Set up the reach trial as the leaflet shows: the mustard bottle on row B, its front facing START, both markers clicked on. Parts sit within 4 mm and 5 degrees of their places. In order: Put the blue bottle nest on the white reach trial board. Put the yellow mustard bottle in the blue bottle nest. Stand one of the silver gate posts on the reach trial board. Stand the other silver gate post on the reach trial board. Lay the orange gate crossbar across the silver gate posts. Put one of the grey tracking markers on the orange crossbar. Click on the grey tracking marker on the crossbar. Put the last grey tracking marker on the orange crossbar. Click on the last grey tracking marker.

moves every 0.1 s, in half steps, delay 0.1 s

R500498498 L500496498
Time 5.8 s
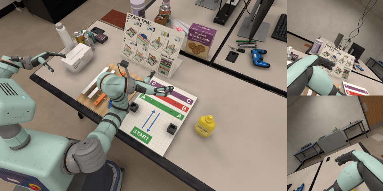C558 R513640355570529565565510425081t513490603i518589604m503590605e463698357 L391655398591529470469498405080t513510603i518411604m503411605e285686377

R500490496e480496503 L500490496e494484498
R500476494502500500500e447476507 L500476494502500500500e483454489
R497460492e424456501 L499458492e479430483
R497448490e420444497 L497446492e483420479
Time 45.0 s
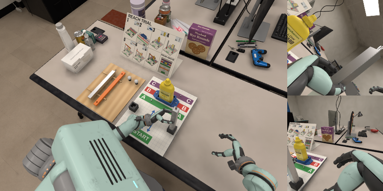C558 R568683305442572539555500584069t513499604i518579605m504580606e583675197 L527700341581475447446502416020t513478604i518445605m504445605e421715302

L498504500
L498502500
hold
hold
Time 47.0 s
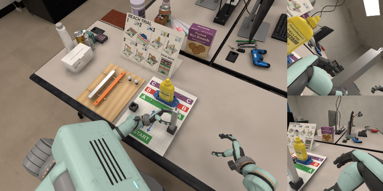C558 R568683305442572539555500584069t513499604i518579605m504580606e583675197 L525702343581476447446502416038t513486605i518435605m503435606e420715301

L439472538506500506500
L433472544511500517500
L431474548516500525500
L431482548518500527500
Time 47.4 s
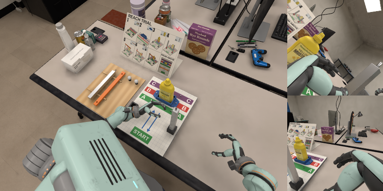C558 R568683305442572539555499584069t513499604i518579605m504580606e583675197 L511698352583487446446502416038t513486605i518435605m504435606e407712310

L435488546518498529500
L441492540516496529500
L448496535512494529500
L456498529508488531500
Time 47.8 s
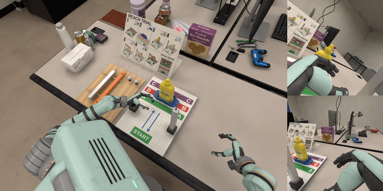C558 R568683305442572539555499584069t513499604i518579605m504580606e583675197 L498697362584513448448500415038t513486605i518435605m504435606e389700324

L462498524506484532500
L463498522506484530500e456424537
L465496522506484528500e471452518
L467498522506482528500
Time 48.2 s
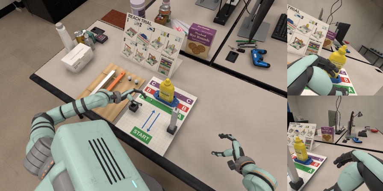C558 R568683305442572538555499584069t513499604i518579605m504580606e583675197 L489698368584536459459493409038t513486605i518435605m504435606e377683333

L465500522506480530500
L462500524504478528500
L458502527502476526500
L454504531501474522500
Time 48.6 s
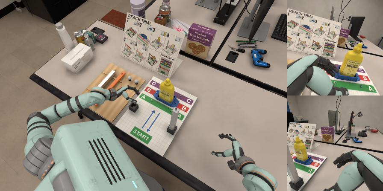C558 R568683305442572538555500584069t513499604i518579605m504580606e583675197 L481699374579555474476489404038t513486605i518435605m504435606e373680332

L450506535499472520500
L448508535497470520500
L448508535495470520500
L448510537495470520500
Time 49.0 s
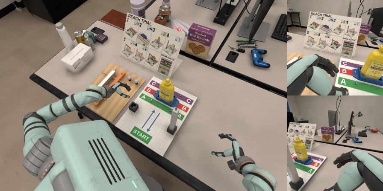C558 R568683305442572538555499584069t513499604i518579605m504580606e583675197 L469702383574567490499486401038t513486605i518435605m504435606e370678332

L448510537497470518500
L448510535497470518500
L448510535495470520500
L450512537495470520500
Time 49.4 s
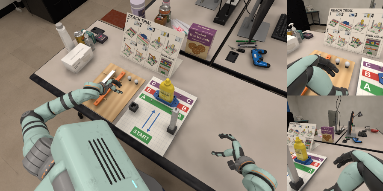C558 R568683305442572538555499584069t513499604i518579605m504580606e583675197 L457704392564577504524484404038t513486605i518435605m504435606e369675332

L452512537495470520500
L452512535495470520500
L450514535497470520500
L450516537497470520500
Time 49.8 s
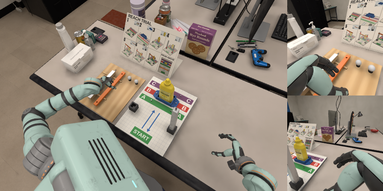C558 R568683305442572538555500584069t513499604i518579605m504580606e583675197 L445708401550585514548486413038t513486605i518435605m504435606e371674335

L452516537495470520500
L454516537495470520500
L454518537495470520500
L454520537495470518500e531502522
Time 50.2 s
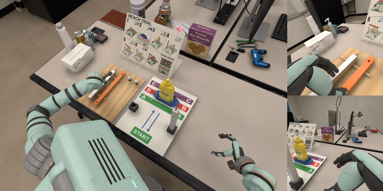C558 R568683305442572538555499584069t513499604i518579605m504580606e583675197 L434712410533592521568492427038t513486605i518435605m504435606e375674338

L456524537497472518500
L460528536497476516500
L466532532497484512500
L481532523498492506500
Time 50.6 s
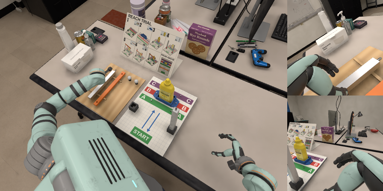C558 R568683305442572538555500584069t513499604i518579605m504580606e583675197 L424718419517596523582499443038t513486605i518435605m504435606e381675342

L493526512
L498514504
hold
hold
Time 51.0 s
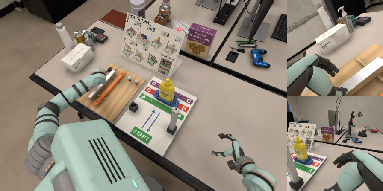C558 R568683305442572538555499584069t513499604i518579605m504580606e583675197 L422723422515596523583500444038t513486605i518435605m504435606e384676343

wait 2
L500498498
L502498498
hold
L500498498
hold
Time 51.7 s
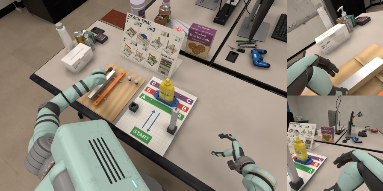C558 R568683305442572538555500584069t513499604i518579605m504580606e583675197 L422723421515596523583500444038t513486605i518435605m504435606e384677343

hold
L500506500500498500500
L502516502
L504526506
L506532506
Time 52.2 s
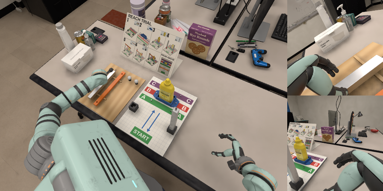C558 R568683305442572538555500584069t513499604i518579605m504580606e583675197 L423726422515596523583500445038t513486605i518435605m504435606e385678343

L506526506
L504520504
L502514502
L500508500
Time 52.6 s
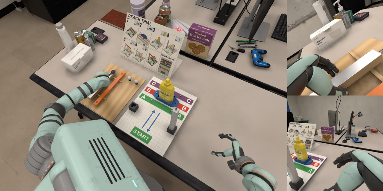C558 R568683305442572538555500584069t513499604i518579605m504580606e583675197 L424733424515596523583500445038t513486605i518435605m504435606e389680344

hold
hold
L498498500
hold
hold
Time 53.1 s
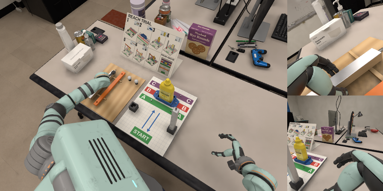C558 R568683305442572538555500584069t513499604i518579605m504580606e583675197 L424734424515596523583500445038t513486605i518435605m504435606e390680344

L500496498t500495500i500503500m500503500
Lt500493500i500505500m500506500
Lt500493500i500505500
Lt500494500i500505500m500506500
Lt500499500i500505500m500506500
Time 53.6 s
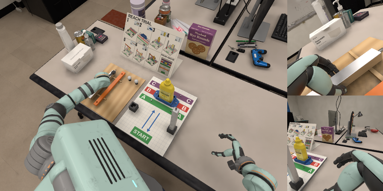C558 R568683305442572538555499584069t513499604i518579605m504580606e583675197 L424733424515596523583500445028t513481605i518439605m504440606e390680344

Li500505500m500506500
Li500505500m500501499
Li500505500
Lt500497499i500501499m500502499
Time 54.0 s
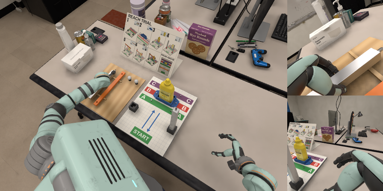C558 R568683305442572538555500584069t513499604i518579605m504580606e583675197 L424733424515596523583500445023t513481605i518445605m504445606e390680344

Lt500490498i499504499m500504500
Lt501484496i499507498m500506499
Lt501482495i499510497m500507498
L498494498
L498484498t501483495i500511496m500507497
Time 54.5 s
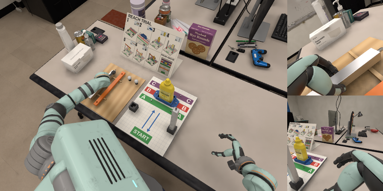C558 R568683305442572538555500584069t513499604i518579605m504580606e583675197 L424733424515596523583500445020t513478604i517446605m503446606e390680344

L500468498500500498500
L506450492500504494500i500510497e482480503
L515438483501508488500e472476500
L521442477501514480500
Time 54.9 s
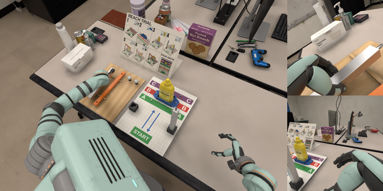C558 R568683305442572538555500584069t513499604i518579605m504580606e583675197 L425727423517596523583499444020t513479604i518446605m503446605e387678344

L528454476502520476500
L530462474502524472500
L532464472502524470500
L532464472502524470500
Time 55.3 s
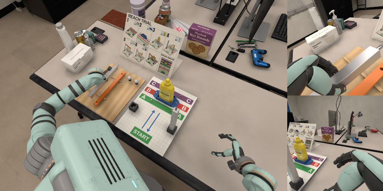C558 R568683305442572538555500584069t513499604i518579605m504580606e583675197 L431717418536591521573486433020t513478604i518446605m503446605e379674341

L532466470502522472500
L534468470502522470500
L536468470502524470500
L536468470502524470500
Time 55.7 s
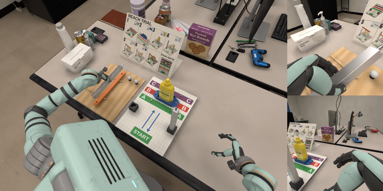C558 R568683305442572538555500584069t513499604i518579605m504580606e583675197 L439710412558580514556473422020t513478604i518446605m503446605e372673336

L534470470502524470500
L534470470502524470500
L536470470502524470500
L538472470502522470500
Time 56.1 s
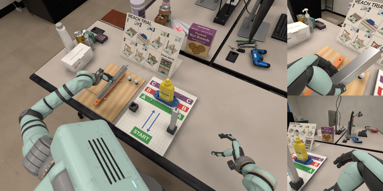C558 R568683305442572538555500584069t513499604i518579605m504580606e583675197 L448704405576565503534465413020t513478604i518446605m503446605e368673332

L538474470502522470500
L538474470502524470500
L536472470502524472500
L538474470502522472500
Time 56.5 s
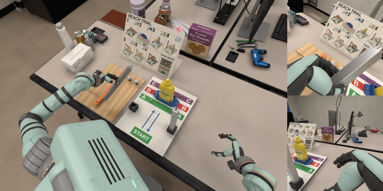C558 R568683305442572538555500584069t513499604i518579605m504580606e583675197 L457698399588547489510461408020t512478604i518446605m503446605e368676330

L540474470502522470500m501508497
L538474470502524470500
L538476470502524470500
L540476470502522470500
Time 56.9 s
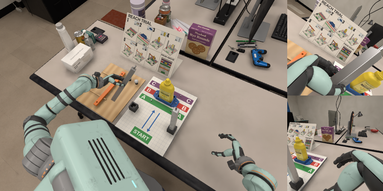C558 R568683305442572538555500584069t513499604i518579605m504580606e583675197 L466692392592528474485463408020t512478604i518446605m504446605e371681329

L540478470502522472500
L542482469502522472500
L542484469502522472500
L542490469502520476500
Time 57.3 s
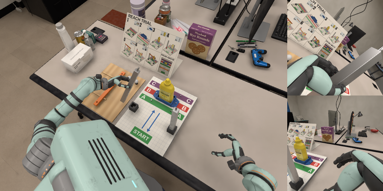C558 R568683305442572538555500584069t513499604i518579605m504580606e583675197 L475687385591508458462470412020t512478604i518446605m504446605e379690327

L540500468501514480500
L525514480501508488500
L509524491
L500516496
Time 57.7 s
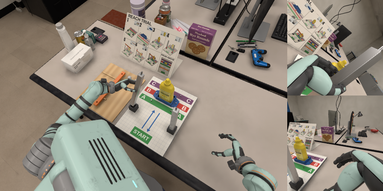C558 R568683305442572538555500584069t513499604i518579605m504580606e583675197 L484688379586495448449478417020t512478604i518446605m504446605e388698325

hold
hold
hold
Lt503483496
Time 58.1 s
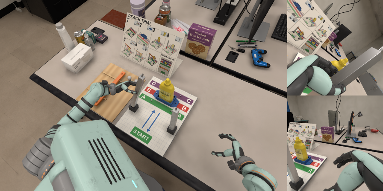C558 R568683305442572538555500584069t513499604i518579605m504580606e583675197 L484690379585495448448478417020t512478604i518446605m504446605e389699324

hold
hold
hold
hold
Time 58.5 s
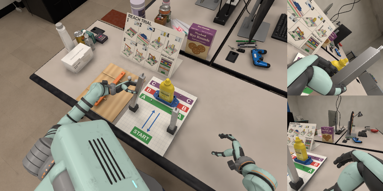C558 R568683305442572538555500584069t513499604i518579605m504580606e583675197 L484690379585495448449478417020t513478605i518446605m504446605e389699324

L498496500502504502500
L496496500506506506500
L498500498
L500506498502502500500
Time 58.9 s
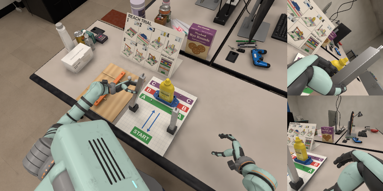C558 R568683305442572538555500584069t513499604i518579605m504580606e583675197 L484690379584498446447478418020t513478605i518446605m504446605e389698326

L500508498
L500506498
L500504502
L504500506t501483495m500509496
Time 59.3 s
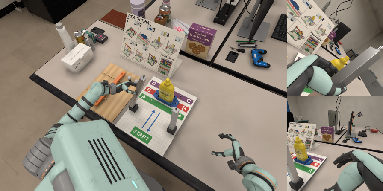C558 R568683305442572538555500584069t513499604i518579605m504580606e583675197 L484692379584499445446479418020t513478605i518446605m504446605e390698325

L506496506
L506496504
L508496501
R498496498 L508496495
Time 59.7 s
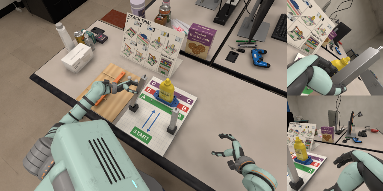C558 R568683305442572538555500584069t513499604i518579605m504580606e583675197 L485693380584499445446479418020t513479605i518446605m503446605e391698327

L504498492
L502498492
L498498494500500496500
L492498496501500492500
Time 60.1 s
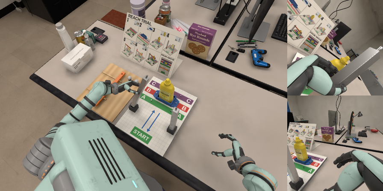C558 R568683305442572538555500584069t513499604i518579605m504580606e583675197 L487693379584499445446479418020t513479605i518446605m503446605e392699327

L488498497503500490500
L486500497502500492500
L486500497501500492500
L488498497501500492500
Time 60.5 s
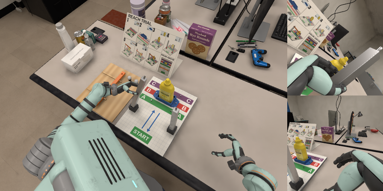C558 R568683305442572538555500584069t513499604i518579605m504580606e583675197 L485693379584495445445483418020t513479605i518446605m503447605e393701324

L488498497502500492500
L488500497503500490500
L488500497501500490500
L488498497501500492500
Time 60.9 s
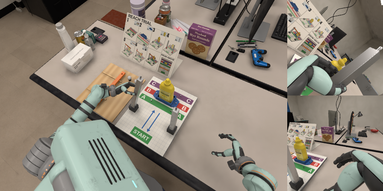C558 R568683305442572538555500584069t513499604i518579605m504580606e583675197 L482694379583490445444488418020t513479605i518446605m503447605e394703321

L488500497502500494500
L488500497502500492500
L488500497501500492500
L488502497500500494500
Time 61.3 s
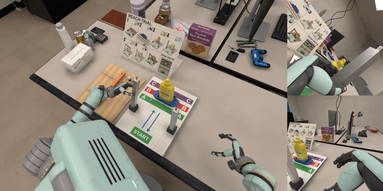C558 R568683305442572538555499584069t513499604i518579605m504580606e583675197 L480694378582485445444492418020t513479605i518446605m503447605e395704319

L488502497501500492500
L488502497501500492500
L490502497500500494500
L490502495502500494500
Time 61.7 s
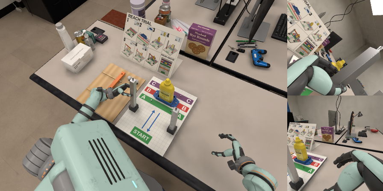C558 R568683305442572538555500584069t513499604i518579605m504580606e583675197 L477695378582481445444495418020t513479605i518446605m503446605e396706317

L490502495502502494500
L490504497502500494500t500483495i500509497
L490504497
L492506496500500496500
